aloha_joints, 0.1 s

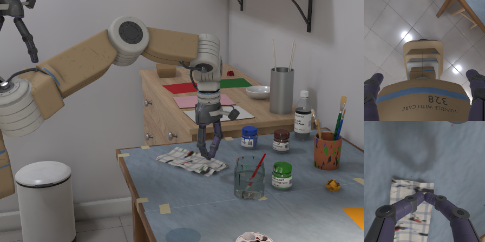R joints 119 12 136 53 59 46 29, 517 -469 820, 4 0 -100, -99 15 -4, 0, tips 0 -7 146, 0 6 146. L joints 154 -17 -129 56 82 104 43, 283 -25 1089, 0 0 -100, 0 -100 0, 126, tips 0 75 146, 0 -74 147. Torso joints 338. Camera -699 -1100 1359, 82 48 -31, 50 -86 -1
[2.686, -0.290, -2.258, 0.972, 1.426, 1.821, 0.744, 1.00, 0.000, 0.075, 0.146, 0.000, -0.074, 0.147, 2.084, 0.203, 2.371, 0.925, 1.023, 0.809, 0.510, 0.00, 0.000, -0.007, 0.146, 0.000, 0.006, 0.146, 0.338]

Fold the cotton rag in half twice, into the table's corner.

[2.686, -0.289, -2.258, 0.972, 1.426, 1.821, 0.744, 1.00, 0.000, 0.075, 0.146, 0.000, -0.074, 0.147, 2.068, 0.144, 2.297, 0.935, 1.083, 0.728, 0.355, 0.24, 0.000, -0.028, 0.146, 0.000, 0.027, 0.147, 0.338]
